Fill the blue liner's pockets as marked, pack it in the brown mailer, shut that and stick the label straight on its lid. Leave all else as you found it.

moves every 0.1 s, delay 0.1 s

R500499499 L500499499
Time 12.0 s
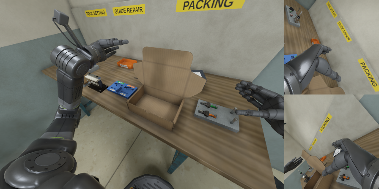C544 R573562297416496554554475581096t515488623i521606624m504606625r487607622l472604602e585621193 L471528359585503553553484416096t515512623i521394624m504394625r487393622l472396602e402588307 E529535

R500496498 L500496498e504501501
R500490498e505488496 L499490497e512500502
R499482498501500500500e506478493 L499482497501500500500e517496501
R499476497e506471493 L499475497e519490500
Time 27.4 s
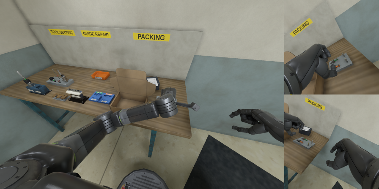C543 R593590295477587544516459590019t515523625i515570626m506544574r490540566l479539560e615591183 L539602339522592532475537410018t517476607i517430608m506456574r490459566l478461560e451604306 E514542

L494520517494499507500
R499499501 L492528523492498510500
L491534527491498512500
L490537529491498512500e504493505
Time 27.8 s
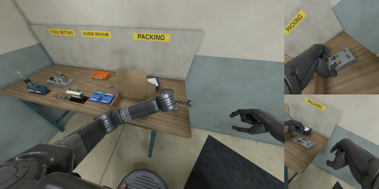C543 R593589295477587544516459590019t515523625i515570626m506544574r490540566l479539560e615591183 L536613348509597523473524407018t517476607i517430608m506456574r490459566l478461560e452603307 E514542

L490536529491498512500
L491533527491498512500
L493527521493498510500
L494520515495498507500
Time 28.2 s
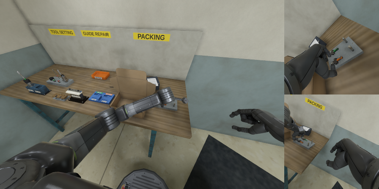C543 R593589295477587544516459590019t515523625i515570626m506544574r490540566l479539560e615591183 L532628358491599510473508404018t517476607i517430608m506456574r490459566l478461560e455600308 E514542

L496512509497499504500
L498504504
hold
hold
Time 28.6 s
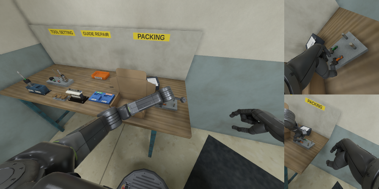C543 R593589295477587544516459590019t515523625i515570626m506544574r490540566l479539560e615591183 L531631360487599508474504404018t517476607i517430608m506456574r490459566l478461560e457599309 E514542

L499505500
L499511500
L499513500
L499510500
L500506500
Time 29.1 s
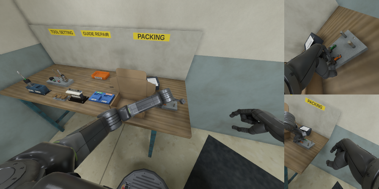C543 R593589295477587544516459590019t515523625i515570626m506544574r490540566l479539560e615591183 L531635361487599508474504404018t517476607i517430608m506456574r490459566l478461560e456601307 E514542

hold
hold
hold
Lt501497500i500502500
Lt501495500i500504500
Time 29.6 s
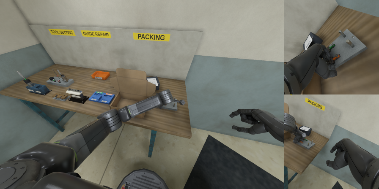C543 R593589295477587544516459590019t515523625i515570626m506544574r490540566l479539560e615591183 L532636361488599508474505404017t516476606i517431607m506456574r490459566l478461560e457601308 E514542

Li501504500
Li501505500
Lt500501500i500501500r500500499
Lt500497499i500504498m500500498r500500497l501499498
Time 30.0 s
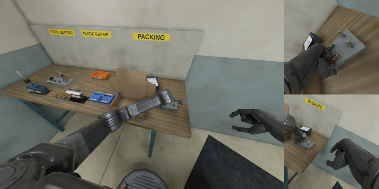C543 R593589295477587544516459590019t515523625i515570626m506544574r490540566l479539560e615591183 L532636361488599508474504404013t517473606i517434608m506456574r490459565l479461559e457601307 E514542

Lt501494498i501507497m500500497
L498501500t501493498i501507497m500500497r500500497l501499497
L498499500t501491498i501508497m500500497r500500497
L499492500m500500497r500500497l501500498
L500483499m500500497r500500497l500500498
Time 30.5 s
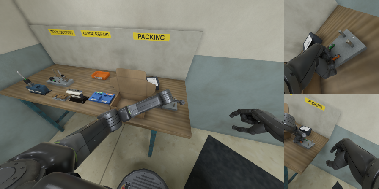C543 R593589295477587544516459590019t515523625i515570626m506544574r490540566l479539560e615591183 L532636360487599508474504404011t517472606i518435607m506456570r490459562l479460556e456601308 E514542

L504475494501500499500t501492497m500500497r500500497l500500498
L509473486501501499500t501493497i501507497m500500497l500500498
L519477474503501498500t501492497i501508497m500500497r500499497l500499498e511496500
L526481463504502497500m500500497l500499498
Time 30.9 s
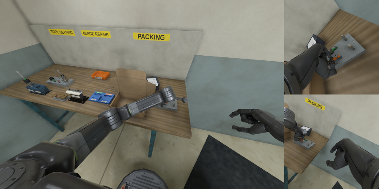C543 R593589295477587544516459590019t515523625i515570626m506544574r490540566l479539560e615591183 L534627357489599509473506404011t517472606i518435607m506456566r490460559l479460554e459599308 E514542

L526483456505502497500m500500497l500499498
L517483456506502496500m500499498r500499498
L489484471507502495500
L461487488508502495500
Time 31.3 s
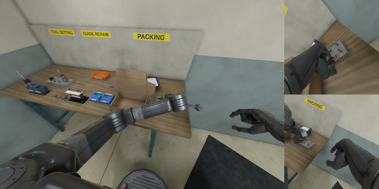C543 R592590295477587544516459590019t515523625i515570626m506544574r490540566l479539560e615591184 L541619339496598519471517406012t517472606i517435608m506455563r490458556l478459551e460602306 E514542

R497498501500500500500 L444490501507501495500e442508503
L441492506507501496500e439504501
L442492508506501497500e438502498
L443494508505501497500e439500493
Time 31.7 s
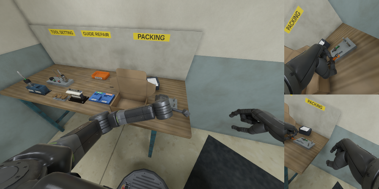C543 R593589296477587544516459590019t515523625i515570626m506544574r490540566l479539560e616591183 L522616340502596528471528408012t517472606i517435608m506455563r490458556l478459551e436605306 E514542

L443495509504500498500e440496490
L443496510503499499500e442492487
L443498511502498501500e445489486
L445499512501497502500e449485484
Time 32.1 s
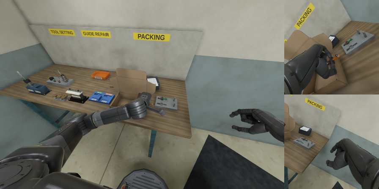C543 R593589296477587544516459590019t515523625i515570626m506544574r490540566l479539560e615591183 L499614345504594534472533410012t517472606i517435608m506455563r490458556l478459551e411602302 E514542

L446500512500497502500e451482482
L445499512499497502500e451478480
L444500512499497502500e453475478
L444499513500497502500
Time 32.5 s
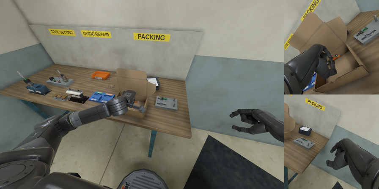C543 R593589295477587544517459590019t515523625i515570626m506544574r490540566l479539560e616591183 L476614350500594534474533409012t517472606i517435608m506455563r490458556l478459551e391593294 E514542

L445499512500497502500
L445500512499497502500
L446500513499497502500
L447501516499498502500
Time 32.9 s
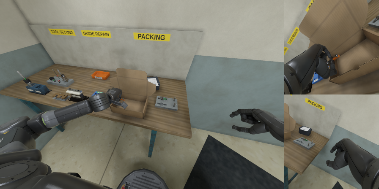C543 R593589295477587544516459590019t515523625i515570626m506544574r490540566l479539560e616591183 L453614356496594533477531408012t517472606i517435608m506455563r490458556l478459551e375580283 E514542

L451506521497498503500
L456511528494499503500
L465517535490500504500
L474521540488501505500
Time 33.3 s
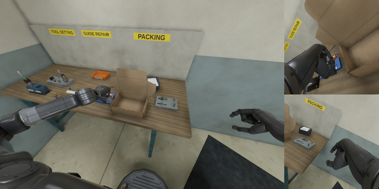C543 R593589296477587544516459590019t515523625i515570626m506544574r490540566l479539560e616591184 L433617366492596527478525406012t517472606i517435608m506455563r490458556l478459551e371573280 E514542

L483524542486501505500
L489523540487502505500e526516532
L494519530490502504500
L497512521493501503500
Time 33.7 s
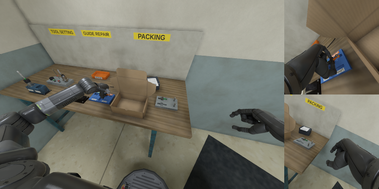C543 R593589295477587544516459590019t515523625i515570626m506544574r490540566l479539560e616591183 L426628382485599508474504403012t517472606i517435608m506455563r490458556l478459551e381579291 E514542

L499506510
hold
Lt500493497i501507498r499499500l500499499
Lt500496498i501504499
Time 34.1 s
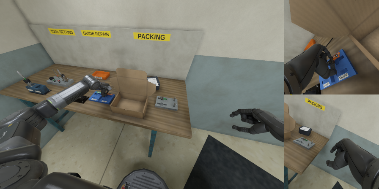C543 R593589295477587544516459590019t515523625i515570626m506544574r490540566l479539560e616591183 L426630385483599505474500403012t517472606i517435608m506455563r490458556l478459551e384581294 E514542

L500500500t500497498
L500506501501501499500l501500501
L500512502502502498500m500500501r500500501
L500513501
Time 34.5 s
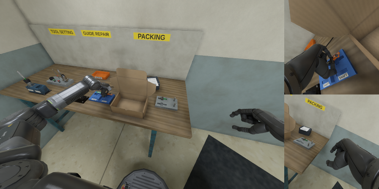C543 R593589295477587544516459590019t515523625i515570626m506544574r490540566l479539560e616591183 L426632385484599506473501404012t517472606i518434608m506455563r490457556l478458551e384582293 E514542

L500510501
Lt500496498i501506497
L500501500t500495498i501507497m500500499r500500499
Lt500494498i501508497
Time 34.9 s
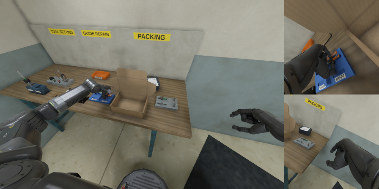C543 R593589295477587544516459590019t515523625i515570626m506544574r490540566l479539560e616591183 L426635385485599507472502404012t517472606i518434608m506455564r490457557l479458552e384583293 E514542

Lt500493497i501509496l500500499
Lt500492497
hold
Lt500496499i501505498
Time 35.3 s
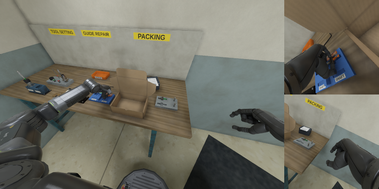C543 R593589295477587544516459590019t515523625i515570626m506544574r490540566l479539560e616591183 L426635385485599507472503404012t517471606i517435608m506455563r490457556l478458551e384583293 E514542

Lt501500500i501500500l500500501
Lt500501500i500499500
Lt500502500i500499500
Lt499503500i499498500
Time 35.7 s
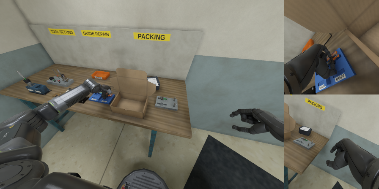C543 R593589295477587544516459590019t515523625i515570626m506544574r490540566l479539560e616591183 L426635385485599507472503404013t518472606i518433609m506455563r490457556l478458551e384583293 E514542

Lt499503500i499498500
Li499497500m500500501r500500501
Li500498499m500501505r500502503l500500502
Lm500500506r500502506l501502505
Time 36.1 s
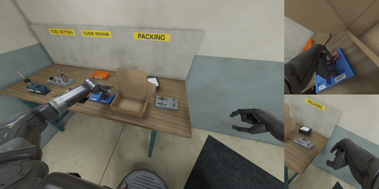C543 R593589295477587544516459590019t515523625i515570626m506544574r490540566l479539560e616591183 L426635385485599507472503404018t517476606i517430608m506456565r490458557l478458552e384583293 E514542

Lm500500506r500501504l501501503
Lm500500506r500500502l501502505
Lm500501505r500500502
L501494500
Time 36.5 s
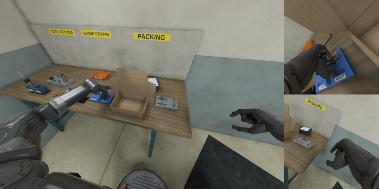C543 R593589295477587544516459590019t515523625i515570626m506544574r490540566l479539560e616591183 L426635385485599507472503404018t516476606i517430608m506456572r490459562l479460557e384583293 E514542

L501485500r500500502l500500502
L501476494502499499500r500500502
L503471484505499498500r500500502
L505471471509498497500r500500502
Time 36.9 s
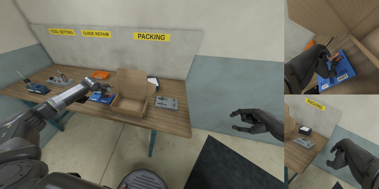C543 R593589295477587544516459590019t515523625i515570626m506544574r490540566l479539560e616591183 L426628384486599509473505404018t516476606i517430608m506457574r490459564l478461559e380579290 E514542

L508472460513497496500
L516476454514497496500
L526479456513498496500
L536485464509500496500
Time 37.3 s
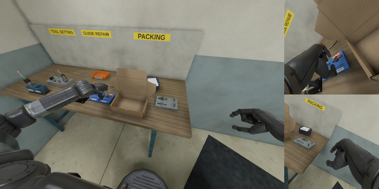C543 R593589296477587544516459590019t515523625i515570626m506544574r490540566l479539560e616591184 L431617368491596526477524405018t516476606i517430608m506457574r490459566l478461560e371572279 E514542

L545491475505501496500
L551496484503502497500e517526518
L553499488501503498500
L553500490500503498500
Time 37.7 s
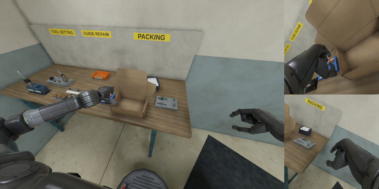C543 R593589295477587544516459590019t515523625i515570626m506544574r490540566l479539560e616591184 L449614358496594534477532408018t516476606i517430608m506457574r490459566l478461560e376580284 E514542

L554500490500503498500
L554500489500503498500
L553500489500503498500
L552500490500503498500e542522523
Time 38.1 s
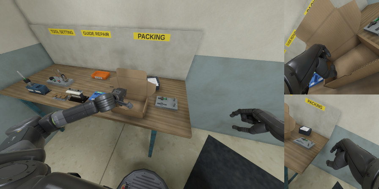C543 R593589295477587544516459590019t515523625i515570626m506544574r490540566l479539560e616591183 L472614352500594534475533409018t516476606i517430608m506457574r490459566l478461560e392594294 E514542

L553500490500503498500e545519522
L553500491499503499500e548517520
L553502492498502500500e552515518
L553504495497501501500e555511517
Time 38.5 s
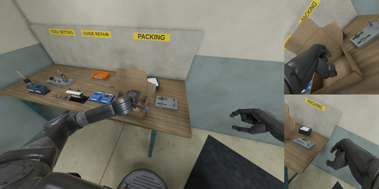C543 R593589296477587544516459590019t515523625i515570626m506544574r490540566l479539560e616591183 L497614347503594533471532410018t516476606i517430608m506457574r490459566l478461560e413602302 E514542

L553505497495500502500e558507516
L553507500493500503500e560502515
R499499500 L554509502491499504500e562498512
L549511510491498505500e557494508
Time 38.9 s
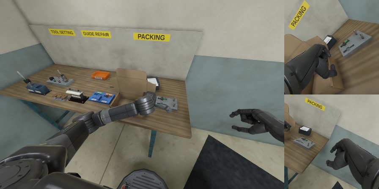C543 R593589295477587544517459590019t515523625i515570626m506544574r490540566l479539560e615591183 L516617346500597525470524408018t516476606i517430608m506457574r490459566l478461560e438603308 E514542

L542513520492498505500e550489506
L530516532493498504500
L517517541494499503500
L508517545496499502500
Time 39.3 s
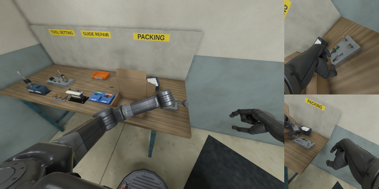C543 R592590295477587544517459590019t515523625i515570626m506544574r490540566l479539560e615591183 L533623355491599514472511405018t516476606i517430608m506457574r490459566l478461560e455598310 E514542

L503516545497498502500
L501513539498498501500
L500509529498499501500
L499505518
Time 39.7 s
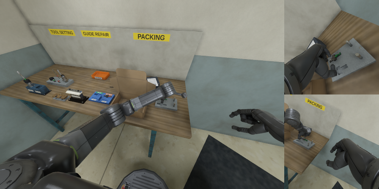C543 R592590295477587544516459590019t515523625i515570626m506544574r490540566l479539560e615591183 L535630372487599507474504404018t516476606i517430608m506457574r490459566l478461560e463593311 E514542

L498501509
L498500502
hold
hold
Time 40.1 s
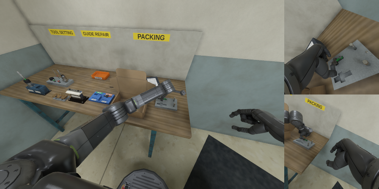C543 R592590295477587544517459590019t515523625i515570626m506544574r490540566l479539560e615591183 L535631374487599508474504404018t516476606i517430608m506457574r490459566l478461560e464592311 E514542

hold
L499505500
L499510500
L499513499
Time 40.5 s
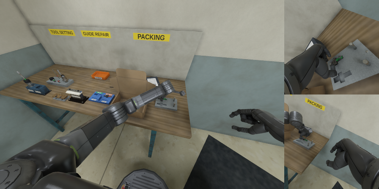C543 R593590295477587544517459590019t515523625i515570626m506544574r490540566l479539560e615591183 L535634374487599508474504404018t516476606i517430608m506457574r490459566l478461560e464593310 E514542

L499511500
L499506500
hold
L499500499
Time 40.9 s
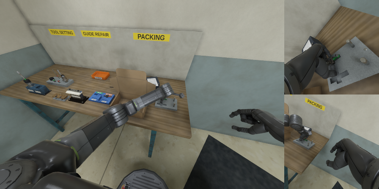C543 R593590295477587544516459590019t515523625i515570626m506544574r490540566l479539560e615591183 L535636374487599508474504404018t516476606i517430608m506457574r490459566l478461560e464594310 E514542

Lt501501500
Lt501498500i500503500
Lt501496500i500505500
Li501505500
Li501505500
Lt500501500i500501499
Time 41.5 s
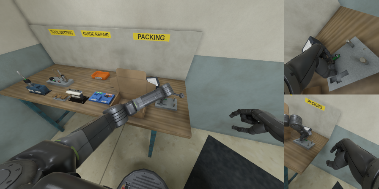C543 R593590295477587544516459590019t515523625i515570626m506544574r490540566l479539560e615591183 L535636374487599508474504404013t517473606i517433608m506457574r490459566l478461560e464594310 E514542

Lt500498499i500504498m500500499r500500498l501500498
Lt501494498i501507497m500500497r500500497
Lt500493498i501507497l501500497
L499498500t501492498i502508497m500500497r500500497
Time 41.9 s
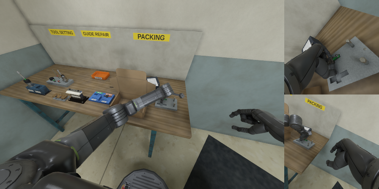C543 R593590295477587544517459590019t515523625i515570626m506544574r490540566l479539560e615591183 L535636374487599508474504404012t517472606i518435607m506457571r490459563l479461558e464594310 E514542

L499490500m500500497r500500497l501500497
L499481499m500500497
L499475492501500499500i501509496m500500497r500500497l500500498e494494506
L498474482502501499500i500508497m500500497l500500498
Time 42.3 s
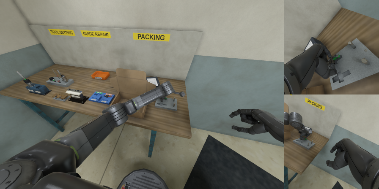C543 R592590295477587544517459590019t515523625i515570626m506544574r490540566l479539560e615591183 L535630373488599508474505404011t518472606i518435608m506457568r490460560l479461555e463593311 E514542

L497477466503501498500i501509496m500500497r500499497l500500498
L495482452503502497500t500492497m500500497l500499498
L490484446505502497500r500499498
L482484449506502496500m500499498l500499499e473517494
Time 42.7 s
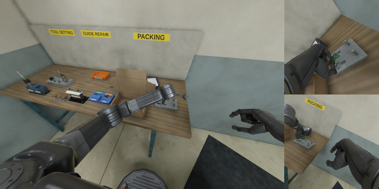C543 R592589295477587544516459590019t515523625i515570626m506544574r490540566l479539560e615591183 L533622356492599514472512405011t518472606i518435608m506457564r490459557l479460552e455598310 E514542

L468485462507502495500e460514495
L453487477508502495500m500499499r499499499l500499499e448511494
L445489490508501495500e440507491
L442491498508501496500e437502488
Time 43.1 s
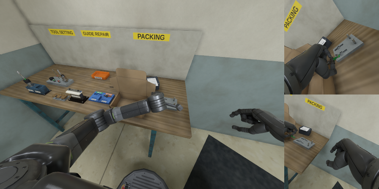C543 R592589295477587544516459590019t515523625i515570626m506544574r490540566l479539560e615591183 L516616345500597526471525408012t518472606i518435608m506455563r490458556l478459551e434603307 E514542

L442493503507501497500e437498485
L442494505505500498500e439493483
L443496508503498499500e443488482
L443497511502497501500e447483482
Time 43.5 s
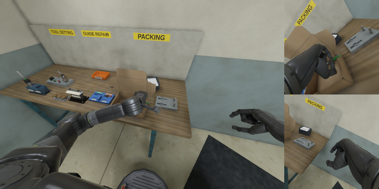C543 R593589295477587544516459590019t515523625i515570626m506544574r490540566l479539560e615591183 L493614348504594534472533410012t518472606i518435608m506455563r490458556l478459551e409601301 E514542

L443499512500497502500
L444499513499497502500
L445499513499497502500
L444500513500497502500
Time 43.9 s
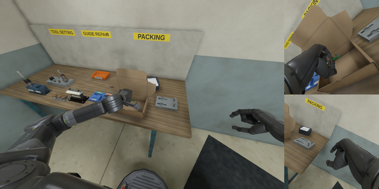C543 R593589295477587544516459590019t515523625i515570626m506544574r490540566l479539560e616591183 L470614354500594533475532409012t518472606i518435608m506455563r490458556l478459551e389592292 E514542

L445500513500497502500
L445500514499496502500e465465476
L446501516499497503500
L447503519498497503500
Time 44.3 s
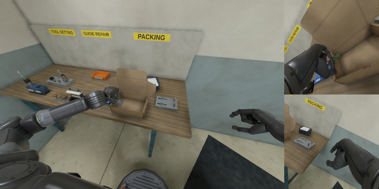C543 R593589295477587544516459590019t515523625i515570626m506544574r490540566l479539560e616591183 L444614361494594533478531407012t518472606i518435608m506455563r490458556l478459551e375578283 E514542

L450507522496498503500
L453509526494499503500
L457512530492500503500
L460514532491501503500
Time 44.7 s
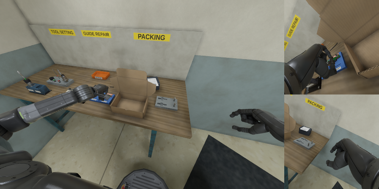C543 R593589295477587544516459590019t515523625i515570626m506544574r490540566l479539560e616591183 L427618370490596525478522405012t518472606i518435608m506455563r490458556l478459551e371571279 E514542

L463517533491502503500
L465517534491502504500
L466517533491501504500
L468515531491501504500
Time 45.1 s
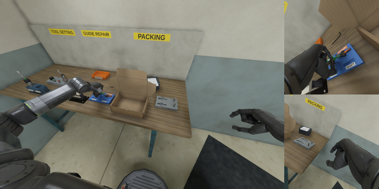C543 R593589295477587544516459590019t515523625i515570626m506544574r490540566l479539560e616591183 L412626384486598512475508403012t518472606i518435608m506455563r490458556l478459551e376575286 E514542

L475512524493501503500
L483508516495501502500
L491504508
hold
